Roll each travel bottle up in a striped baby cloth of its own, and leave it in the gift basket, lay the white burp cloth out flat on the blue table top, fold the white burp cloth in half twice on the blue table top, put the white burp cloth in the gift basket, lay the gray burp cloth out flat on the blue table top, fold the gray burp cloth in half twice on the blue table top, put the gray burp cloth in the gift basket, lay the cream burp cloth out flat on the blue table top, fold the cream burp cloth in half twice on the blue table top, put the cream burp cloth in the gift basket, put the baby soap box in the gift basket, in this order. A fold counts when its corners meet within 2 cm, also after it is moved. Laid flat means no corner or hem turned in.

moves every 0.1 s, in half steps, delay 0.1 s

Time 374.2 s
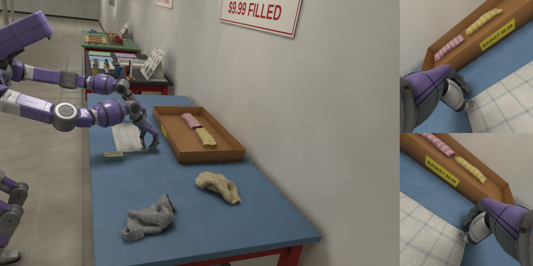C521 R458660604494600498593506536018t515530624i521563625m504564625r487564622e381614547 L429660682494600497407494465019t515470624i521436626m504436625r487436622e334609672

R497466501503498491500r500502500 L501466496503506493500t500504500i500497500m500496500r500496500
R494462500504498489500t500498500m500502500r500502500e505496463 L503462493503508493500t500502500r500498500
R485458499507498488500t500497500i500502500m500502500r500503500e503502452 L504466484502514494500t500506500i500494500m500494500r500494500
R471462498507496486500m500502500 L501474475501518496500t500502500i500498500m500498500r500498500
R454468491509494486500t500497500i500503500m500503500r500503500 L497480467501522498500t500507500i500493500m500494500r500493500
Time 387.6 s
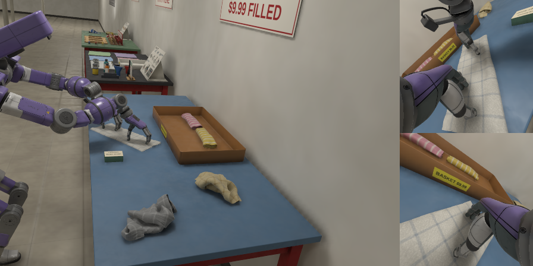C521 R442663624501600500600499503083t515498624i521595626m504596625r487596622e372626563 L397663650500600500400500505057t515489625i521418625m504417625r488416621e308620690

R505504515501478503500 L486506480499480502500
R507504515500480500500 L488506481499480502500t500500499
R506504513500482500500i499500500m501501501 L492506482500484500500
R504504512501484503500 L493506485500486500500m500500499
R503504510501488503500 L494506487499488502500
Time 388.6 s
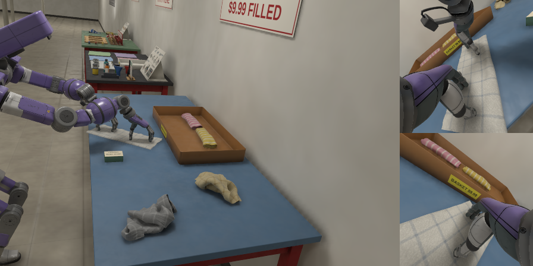C521 R444663628501600500597499523083t515498624i521596626m504596626r487596622e372624564 L394663644501600500401501485056t514489624i521417625m504417625r488416621e310623687

L499506497
R501506503499496502500 L498506495499496502500
R502506507499490502500 L495506490499490502500t502501500
R501504509501486503500m501500500 L495506485500486500500i501501500
R501504513501482503500 L494506481500484500500m501500500
R503504514499480502500 L493506478499480502500
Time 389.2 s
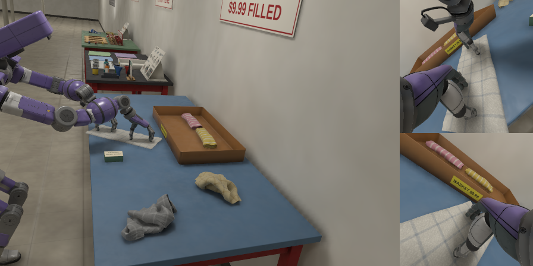C521 R444663629501600500595499530083t515498624i521596626m503596625r487596622e373623564 L393663642501600500402501478058t515490624i521417625m504417625r488416621e312625685

R502504518499478502500 L494506476499478502500
R500504517499478502500 L496506477500478500500
R497504518502478501500 L495506474500478500500
R496504518502478501500 L495506474499478502500
R496504516499478502500 L495506474499478502500m500501501
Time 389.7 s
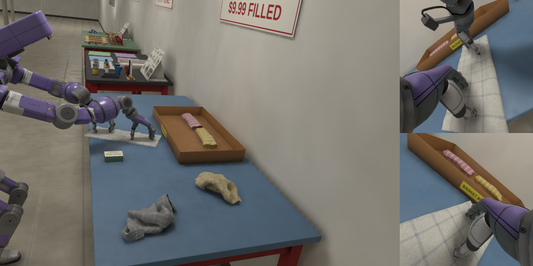C521 R444663634501600500588499548083t515498624i521596626m504596625r487596622e373621566 L392663636501600500408501460058t515490624i521417625m504417625r488416621e317628680

R494504515499478502500 L495506473500480500500
R493504514499478502500m501500501 L495506473502480501500i499500501
R492504516499476502500 L495506473501478503500i499500500
R490504515501478503500 L496506475499478502500t500500501
R490506515501480503500 L496506475499480502500m500501500
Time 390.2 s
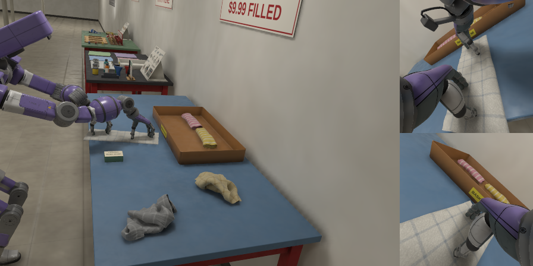C521 R442663638500600500576500565083t515498624i521596626m504596625r487596622e373619568 L391663629501600500419501441058t516490625i520417625m504417626r488416621e323631672

R491506514499480502500 L498506478499480502500
R489504511499480502500 L499506478499482502500i501500500
R490504509499482502500 L499506480500484500500t501499500i500502500m500502500r500504500
R493506508499486502500 L499504485500486500500t501492499i500506500m500503500r500506500
R493504508499490502500 L500504489500490500500t501485498i500509499m500505499
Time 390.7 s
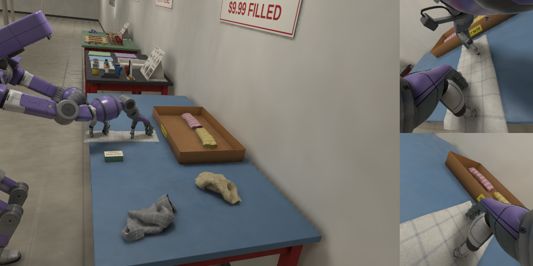C521 R441663640501600500566499576083t515498624i521596626m504596625r487596622e373617570 L390663624500600500428500431055t514488625i521418625m504417625r488418621e328632665

R495504507499494502500 L501506492500492500500i500509499m500506499r500505500
R497504503499496502500 Lt501493499m500506500r500507500
L501504498t500499500i500504500m500505500r500508500
Lt500502500m500504500
Lm500504500r500504500
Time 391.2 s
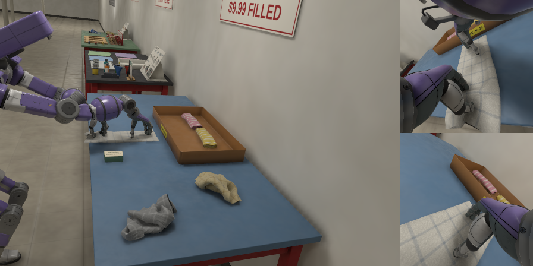C521 R440663641500600500562499578083t515498624i521596626m505596626r487596622e372616570 L391663623501600499431500428035t515476623i521428625m504424625r488429621e328633664

Rm500501500 Lt500502501
Lt500502501i500500501
Lr500501500
R499496497 L499500497t500501500i500501500m500502500r500502500
R500484496500502500500r500499500 L499496497501500503500m500502500
R503470491501504498500i500499500m499499500 L499490502501502503500r500502500
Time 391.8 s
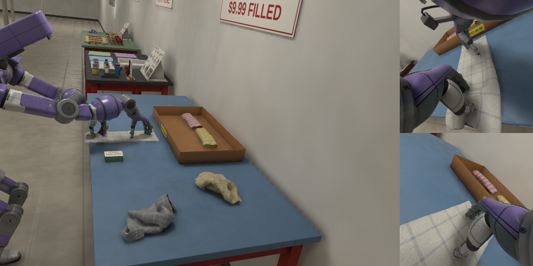C521 R440661641500600500563499578083t515498624i521596626m505596626r487596622e373617569 L391663623500600500431500428034t515478624i521429625m504428625r488433621e329633663

R504460482501506498500t500502500i500498500m499498500r500498500 L499482504502506501500
R504458467505510498500t500504501m500499500r500495500e517516455 L497476507501510498500t500503500i500496500m500497500r500491500
R502460456508514496500t500509501i499496501m500498500r500498500e516528435 L493472512501514496500t500509500i500490500m500491500
R495468445508514495500t500500499i499500500m500500499r500499500 L490472515504518495500t500511500i500488500m500489500r500486500
R487474442508514495500t500503500i500498500m500499500r500499500 L487476517505518493500r500490500
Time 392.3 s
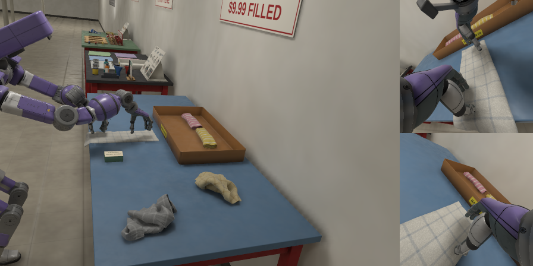C521 R440651632504600505570494571074t515504625i521593626m504594625r487593622e376623556 L389657625503600501424503435050t515486624i521421625m504421625r488424622e327630668

R481478437510514495500t500498499i500501499m500498500r500499500 L485478518504520489500
R477482440511514493500t500501500i500501500m500499500r500498500 L485480518504520489500
R470486442513514494500t500507500i500498500m500497500 L482484519507520488500
R465490444514512492500t500502500i500496500m500496500r500498500 L482488521506518485500
R457496450514508490500t500504500i500497500m500498500 L480494520506518483500
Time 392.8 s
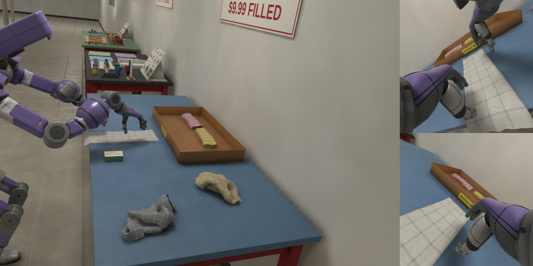C521 R434647617512598515578482560069t515507625i521591626m504591625r487591622e373635537 L386652630514599505415515450058t515490624i521417625m504417625r488417622e319628678

R448500457515504488500t500498500m500498500r500498500 L478498519504518482500r500499500
R444502460516502487500t500501500i500499500 L477502517505518481500e446496542
R444504462514502486500t500499500i500498500m500497500r500498500 L475502514506516479500e446496537
R441506463514502486500t500503500i500499500m500499500 L476504512504514478500e443498532
R440506465514502486500t500508500i500496500m500498500 L477504511504514478500m500499500r500499500
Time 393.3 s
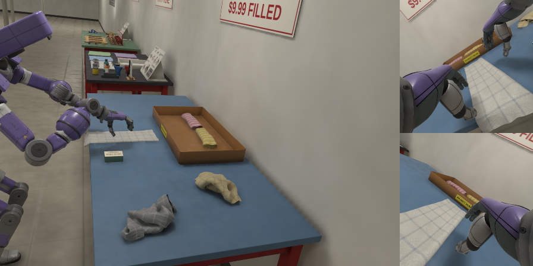C521 R418647605526592529575462554065t515508625i521588626m504588625r488588622e361647520 L380652635535593506413535466058t515490624i521417625m504417625r488416622e305628688

R442506468514502486500t500501500i501500500m500499500r500499500 L475504510504514478500
R441508469514502486500t500505500i500496500m500497500r500498500 L475504510502514477500
R441508469514502486500t500496500i500499500m500499500r500499500 L475504510502512477500
R439510469514502484500t500498500i500498500m500498500r500498500 L474506512502512477500t500501500i500499500
R441512469514502484500t500497500r500499500 L472506511503512475500
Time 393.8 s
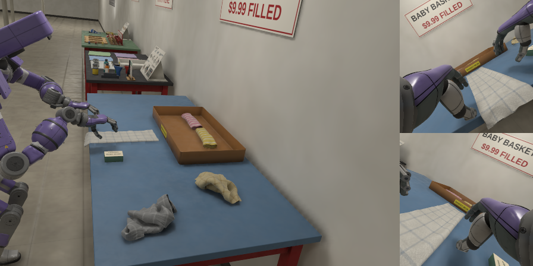C521 R405648598538584539571447547061t515510625i521585626m504586625r488586622e344655505 L374652637552585503418552476058t515490624i521417625m504416625r488416622e288627694

R440514471514500484500i500501500m500499500r500499500e416516450 L472508511503512475500
R440518473515500482500i500499500e404514454 L470510512502512473500
R443524477515500482500 L470516512502512473500
R449536481515500482500i500499500 L470528512503512475500
R456548486515498482500 L472538511502512477500
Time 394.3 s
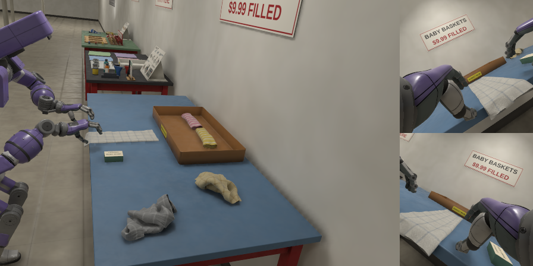C521 R389654591551569550560429537061t515509625i521584626m504585625r488585622e318659495 L367656640572569498431571487059t515491624i521416625m504416625r488416622e271625697

R464550489512498485500 L478540509501510481500
R471544491509498488500 L481536506501506485500
R480534497507498492500 L486528503500504489500
R485526499505498493500 L490520503501504492500
R492514499 L495510502
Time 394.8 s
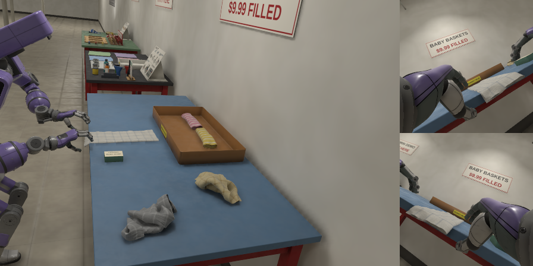C521 R383663590556561556552422533061t515509625i521584626m504585625r488585622e297661498 L363663641579561494438578491059t515491624i521416625m504416625r488416622e264626696

L499502502501500498500
hold
hold
L500500500
Re513496488
Re526490476
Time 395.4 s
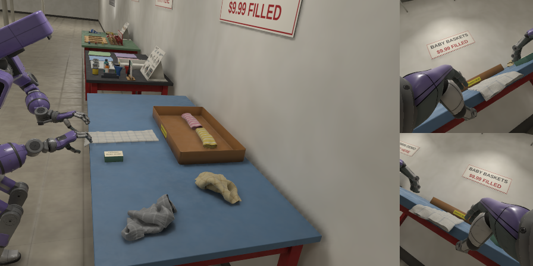C521 R383664590556561556552421533061t515509625i521584626m504585625r488585622e297661497 L363664641579561494439579491059t515491624i521416625m504416625r488416622e264627695

Re535486468
Re542484467
Re549480465
Re556474463
Re567468463
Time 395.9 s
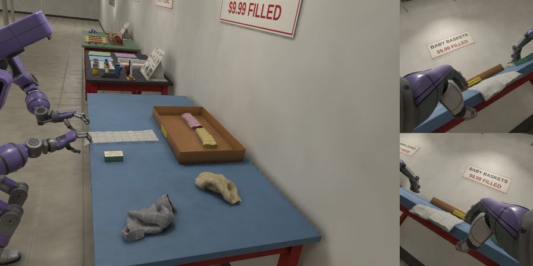C521 R383664590556561556552421533061t515509625i521584626m504585625r488585622e308656488 L363664641579561494439579491059t515491624i521416625m504416625r488416622e264627696

Re573464463
Re580460468
Re582456475
Re579456482
Re574456489
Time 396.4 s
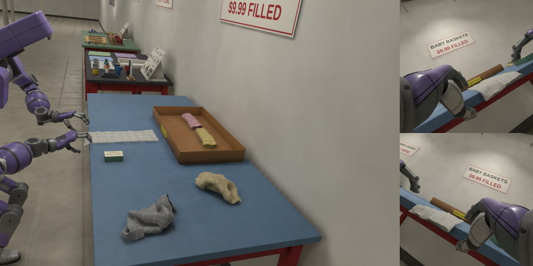C521 R383664590556561556552421533061t515509625i521584626m504585625r488585622e329646481 L363664641579561494439579491059t515491624i521416625m504416625r488416622e264627695

Re570458494
R501500498e548470498
Re520486499
R500500500
hold
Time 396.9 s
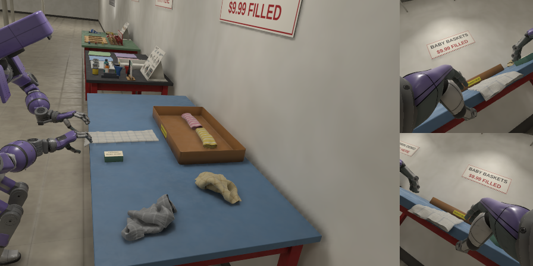C521 R383664590556561556552421533061t515509625i521584626m504585625r488585622e338639481 L363664641579561494439579491059t515491624i521416625m504416625r488416622e264627695

hold
R499502502503500497500 L501502498501500498500
R499504504504502495500 L502504494500498494500
R497506507503502493500 L503508491501498492500e514518492
R497508509504502489500 L506510489504496489500
R497508514507502486500 L509512486505496487500
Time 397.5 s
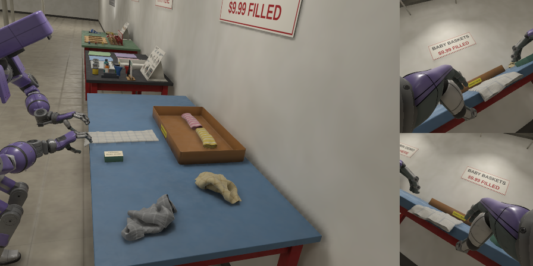C521 R383665591560556557548418530061t515509625i521584626m504585625r488585622e337643483 L364665640583556496444582491059t515491624i521416625m504416625r488416622e266630694

R497510518507504486500 L511514481504496484500
R497510525507504488500 L515514476503496486500
R498510529506502489500 L519512473502496488500
R499506532 L523508472
R499504532 L525506473
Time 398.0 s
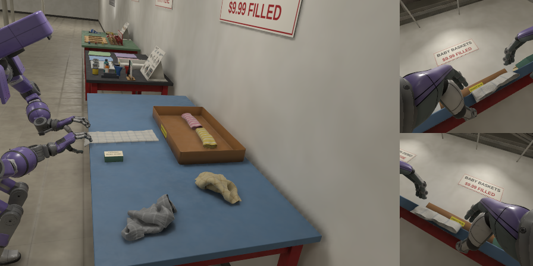C521 R382666597567546558540412525061t515509625i521584626m504585625r488585622e334651490 L368667634588547500454588492059t515491624i521416625m504416625r488416622e272641688

R501504532500500500500 L524504475
R503504533 L526504476
R509502529 L527502484
R511498521 L526500493
R512496515 L520498499e518500498
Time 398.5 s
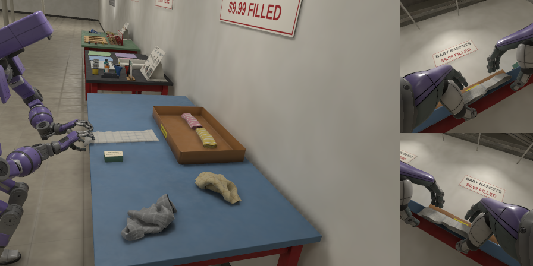C521 R384667606567546558540412524061t515509625i521584626m504585625r488585622e335655497 L375668629589547501454588492059t515491624i521416625m504416625r488416622e277645683

R510498508 L512498502
R507498505 L506498502
hold
hold
R500500500 L500500500
Rt500502500i500498500m500498500r500498500 Lt500498500i500501500r500501500
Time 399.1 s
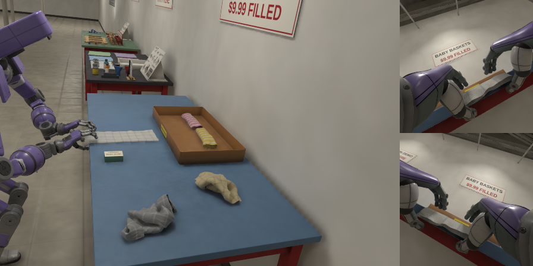C521 R385667607567546558540412525060t515509625i521584626m504585625r488585622e336656498 L377668629588547500453588492059t515490624i521416625m504416625r488416622e279645684

R500498500t500504500m500499500 L500498500t500499500m500501500
R498496499t500501500m500498500 L498496499t500497500i500503500m500502500r500502500
R499496497t500501500i500499500r500498500 L498494499t500495500m500501500
R499496497t500507500i500495500m500497500r500496500e505496498 L498496499t500497500i500503500m500501500r500502500
R497496497t500503500i500497500m500496500e505496498 L496496499t500498500r500506500
R493498497t500504500i500497500m500498500r500494500e501498498 L492496499t500493500i500505500m500503500r500507500
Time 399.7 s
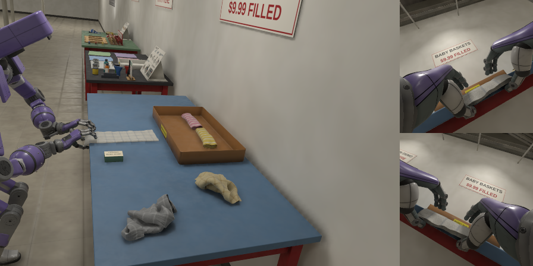C521 R385665606567546558540412524050t515515625i521579626m504581625r488581622e336655498 L376667629588547501454588492052t515486624i521420625m504418625r488419622e278645684

R491498497t500508499i500495500m500496500r500494500 L490496498t500497500i500503500m500504500r500503500
R493498497t500509498i500494499m500496499r500495500 L493496497t500497500i500504500m500504500r500502500
R495498496t499500500i500498500m500498500r500499500 L494496498m500504500
R495498496t500500501i500497500m500495500r500498500 L494496498i500500501m500500501r500504500
R494496498t500501500i500498500m500499500r500496500 L494496498t500493499i500503500m500501500
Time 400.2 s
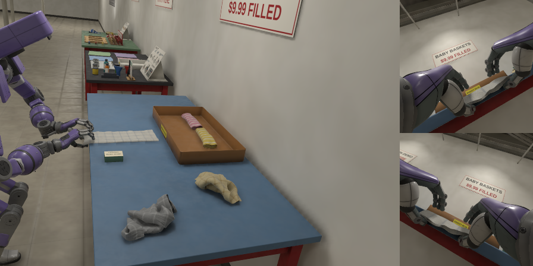C521 R383665605567546558540412525040t515520624i521574625m504576625r488575622e336655496 L374666628588547500453588492043t515482624i521424625m504423625r488425622e277644684

R494496498t501509499i500495500m500498500r500495500 L494496498t500497500i500504500m500504500r500504500
Rt500502500i500497500m500496500r500498500 L496496499t500497501i500505500m500505500
R500496500t500501500i500499500m500499500r500497500 L500496500t500498501i500505500m500505500r500504500
Rt500506499i500496499m500497500r500496500 L502496501t500497500m500505500
R502496501t500503500i500496500m500496500 L502494501t500495500i500505500m500505500r500504500
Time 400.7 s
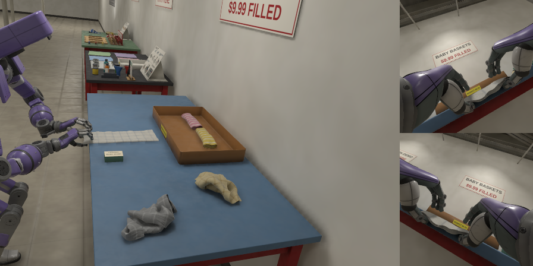C521 R382664605567546558540412525030t515526624i521569625m504572625r488569622e335655496 L374665628588547500453588492031t515477624i521431625m504429625r488431622e277644685

R500496500i500496500 L501494503m500505500
R500496500m500495500 Lt500497500i500502500m500501500r500505500
Rt500502500m500499500r500497500 L500498500t500491498i500505499m500503499r500506500
Rt500508498i500496499m500498499r500496500 Lt500497500i500502500m500501500r500503500
Rt500501500i500499500m500499500r500498500 Lt500501500i500499500r500497500
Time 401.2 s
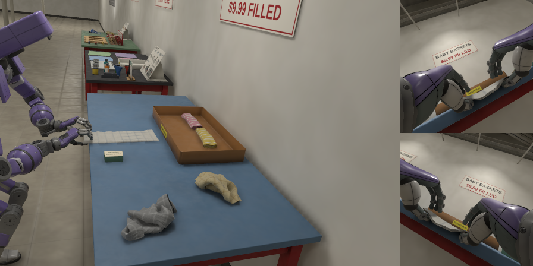C521 R383663605567546558540412524021t515530624i521565625m504567625r488564622e335654496 L374664628588547500454588492018t515468624i521437625m504434625r488437622e277644685

Rt500505499i500497500m500497500r500497500
Rt500498501i500501501m500501501r500501500
Rt500505499i500497499m500499499r500498500
Rt500495501i500503500m500501500r500504500
Rt500499501i500498500m500497500r500497500 Lt500498500i500502500m500503500r500503500
R501500498t500501501i500498501m500497501r500494500 Lt500496500i500504500m500505500r500505500
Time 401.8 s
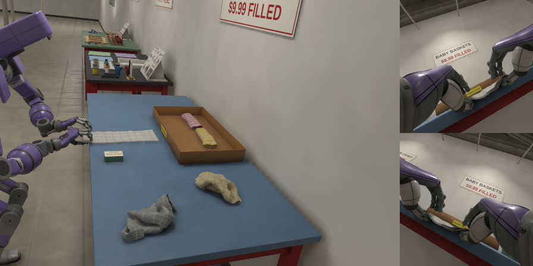C521 R383663605567546558540412525019t515531624i521564625m504565625r488564622e335654496 L374664628588547500453588492022t515471624i521435625m504434625r488434622e277644685

Rm500496500r500494500 L499498502i500504500m500505500r500505500
Rt500505500i500495500m500495500r500494500 Lt500496500i500504500m500505500r500505500
Rt500504500i500495500m500495500r500494500 L499498502t500497500i500504500m500505500r500505500
Rt499504500i500495500m500495500r500494500 Lt500497500i500505500m500505500r500505500
Rt499504500i500495500m500495500r500494499 Lt500497500i500505500m500505500r500505500
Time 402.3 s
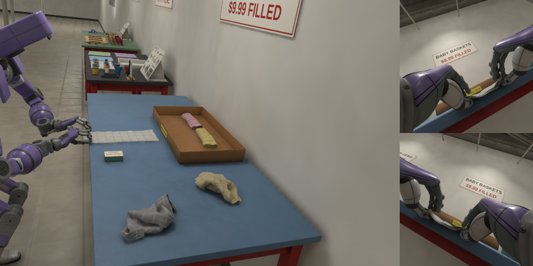C521 R383663605567546558540412524007t516536624i521557626m504559625r488554622e335654496 L374664629588547500453588492010t515466624i521441625m504442625r488442622e276643685

Rt500504500i500494500m500495500r500494499 Lt499496500i500505500m500505500r500505500
R500498500t500505500i500494500m500495500 Li500505500m500505500r500505500
Rt500506500i500493499m500494500 Lt500496500i500505500m500505500r500505500
Rt500508499i500493498m500494499 Lt500496500i500506499m500505499r500505500
Rt500505499i500495499m500495499 Lt500494500i500506499m500506500r500505500
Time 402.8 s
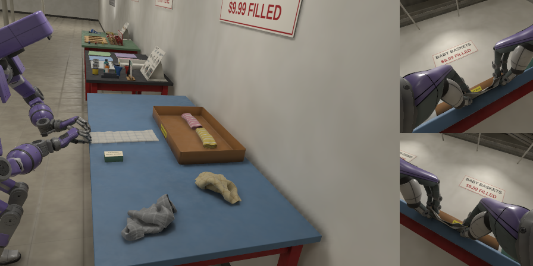C521 R383663605567546558540412524001t515537626i521553626m504553627r488547621e335654496 L374663629588547500454588492001t515463625i521447626m504448626r488449622e276643685

Rt501511496i499492497m500496497 Lt500497499i500504499m500502499
Rt501515495i499490496m500495497 Lt501489497i500507498m500505498
Lt501481494i499511496m500507496
Lt502477492i498513495m501509496
hold
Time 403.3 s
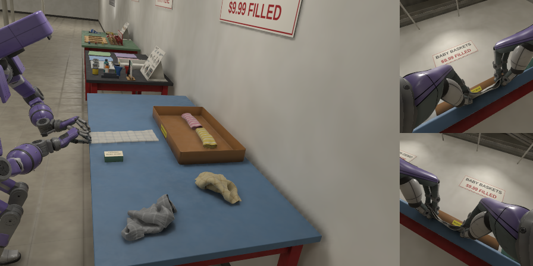C521 R383663605567546558540412525000t515536626i522550625m503552626r488547621e335654496 L374663629588547500454588492000t515463626i521450626m503449627r488454622e276643685

hold
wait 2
L500498500
R502496501499500502500 L502494501499500502500
R504488500498500506500 L504488501500500506500
R506480500495500509500 L506482502498500510500
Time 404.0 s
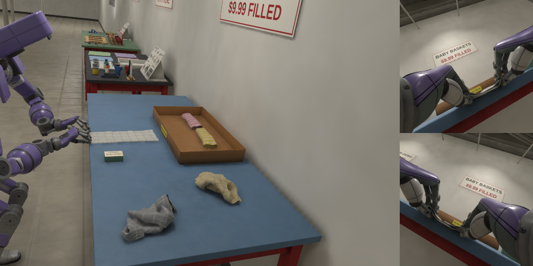C521 R383662605566548558541413525000t515536626i522550625m503552626r488547621e336654496 L374662629587549500452587492000t515463626i519450626m504450627r488454622e276643686

R506474500491498512500 L506474502497502514500
R508468501490498515500 L507468503496504518500t502480493i501511496m500507496
R507464503490496520500 L507464505496504522500
R509462503490496522500 L509462503495504524500m500508496e519462524
R511464504488496521500 L509462503495504524500t501479493e523460524
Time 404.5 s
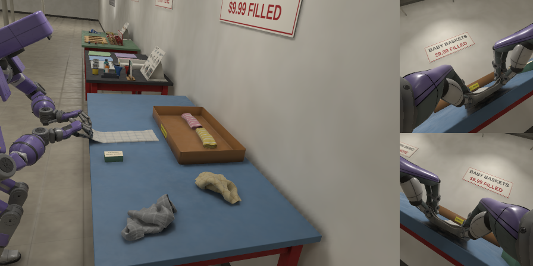C521 R385654605556562555553422533000t515536626i522549625m503552626r488547621e343649495 L376655629578562496438577490000t516463626i522450626m504452626r488454622e279636690

R511464504487496523500 L511464504495504526500t501478492i498512495
R511464504486496525500 L511466506494504528500t501477492i498513495m501506497
R511468504486496525500 L511468506494504528500
R513468505486494525500e556458515 L513468505493504525500
R511468504487494523500e554456516 L513468505493504525500
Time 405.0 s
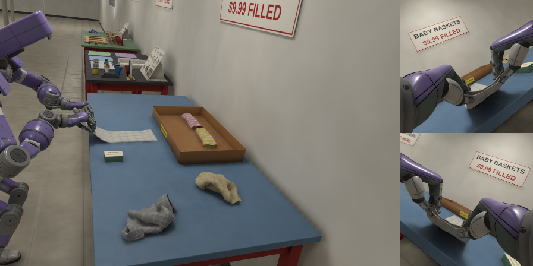C521 R387646606539578548566440544000t515536626i522549625m503552626r488547621e356641498 L378646631561578490421560489000t517462626i525449626m504454625r488454622e286626695

R511468504487496523500t501518494e549458518 L511468504494504528500
R509466505488496526500t501516496 L509466503494504528500
R509466505488496526500t501517495 L509464503495504526500
R509464503487498523500t501516496 L507464503493504525500
R506464502489498519500 L506464502494502523500
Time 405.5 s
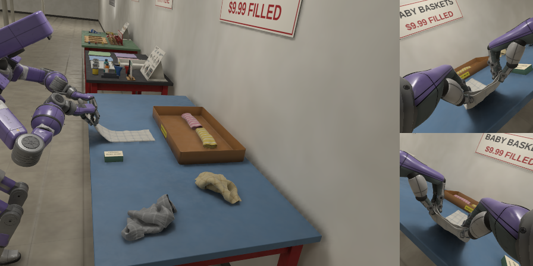C521 R389636607518590539576462553000t514535626i522549625m503552626r488547621e368630503 L380637631539590483408538489000t518462626i525449626m504454625r488454622e293614698

R504462501490498520500 L506464502494502521500e525458503
R504464501490498520500 L506464502495502519500
R506462502489498519500t502517495 L506462502494502521500
R505466504489498517500 L506466502496502522500
R511466504489498519500 L509466503496502522500
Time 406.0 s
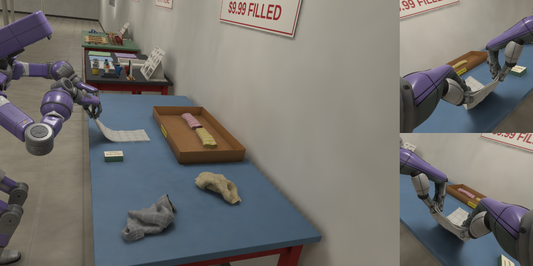C521 R389628607503595531580478556000t514536626i522549625m503552626r488547621e375621510 L381628632523595478403521490000t518462626i525449626m504454625r488454622e300605698

R517470506489498519500 L515470506496502522500
R524478509489498517500 L522478508497504520500
R529486513491498512500 L530486511498502516500
R533492514495498509500 L533492514500502511500
R533494514495498507500 L535494515500502506500
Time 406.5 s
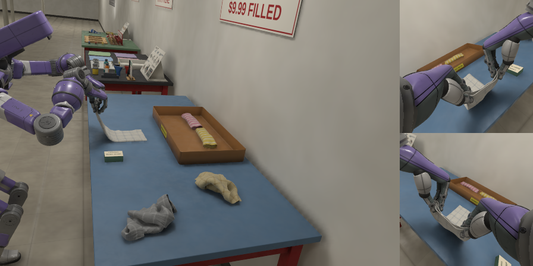C521 R395623610489597523580495559000t514536626i522549625m503552626r488547621e380615518 L386623634507597476400505492000t518462626i525449626m504454625r488454622e308600695

R530496511 L529496513500500504500
R526498510497500501500 L526498510
R521500508 L519500507499500502500
R513500505 L514500507499500502500
R507500503500500500500
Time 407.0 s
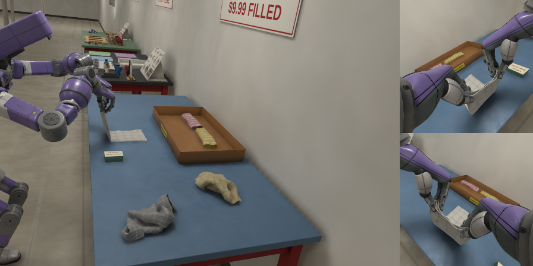C521 R401622612487597521580497560000t514536626i522549625m503552626r488547621e381614522 L392623636504597475400502492000t518462626i525449626m504454625r488454622e311600693

Re503492499 L502500501
R500500500 Le497492503
hold
hold
L500500500
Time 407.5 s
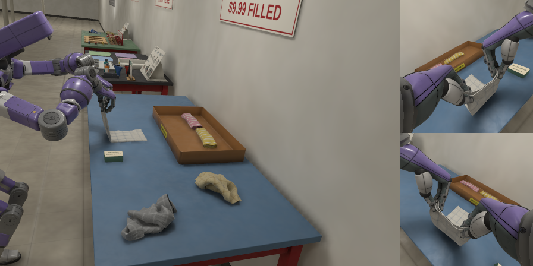C521 R402622612487597521580497560000t514536626i522549625m503552626r488547621e381613521 L393623636504597476400502492000t518462626i525449626m504454625r488454622e311599693

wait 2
B504500500
B514500500
B524500500
B525500500
B515500500
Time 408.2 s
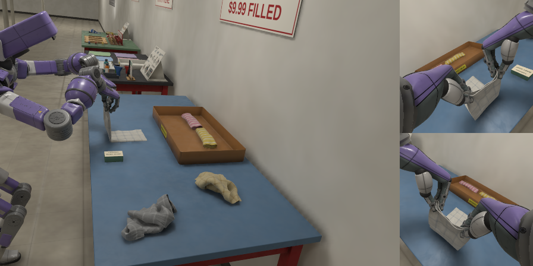C521 R409623615487597521580498560000t514536626i522549625m503552626r488547621e388613524 L401623639504597476400502492000t518462626i525449626m504454625r488454622e318599696

hold
hold
hold
hold
hold
